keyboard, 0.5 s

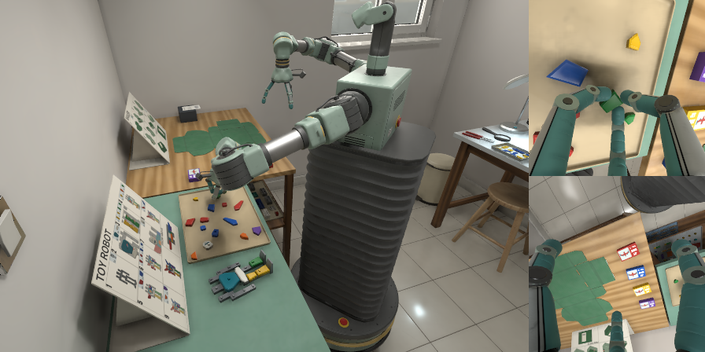R 73 438 1330, 0 100 0, -55 0 -83, 142, tips 0 -82 147, 71 41 147, -71 41 147. L -209 712 996, -32 93 19, -79 -37 49, 17, tips 0 14 145, 17 -7 146, -16 -7 146. Base. Camera 748, -1 54 84, 100 1 0

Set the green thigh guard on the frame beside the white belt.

L> d21 r42 s61 q10 x15
